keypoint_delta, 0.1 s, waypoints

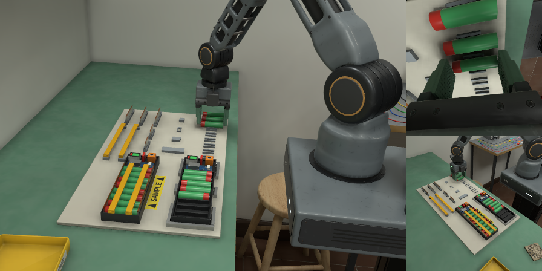R 50 524 1146, 0 100 0, 100 0 -8, 64. Base. Camera 559, 2 45 89, 100 -5 0

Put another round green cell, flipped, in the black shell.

R500486500509500495490500498 B500500500
